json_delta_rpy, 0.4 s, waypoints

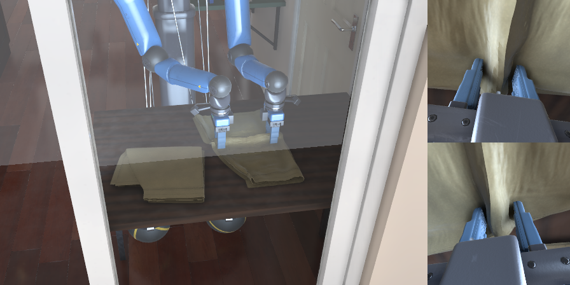R 472 92 17, 0 0 -100, 100 1 0, 40. L 470 285 17, 0 0 -100, -100 -1 0, 43. Base. Camera 1903 -175 1037, -81 14 -58, 17 99 0

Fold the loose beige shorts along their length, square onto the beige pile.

{"right": {"position": {"x": 0.1, "y": -0.1, "z": -2.3}, "rotation": {"roll": -0.2, "pitch": 0.4, "yaw": 0.0}, "grip": 0.38}, "left": {"position": {"x": 0.3, "y": 1.1, "z": -1.5}, "grip": 0.38}}
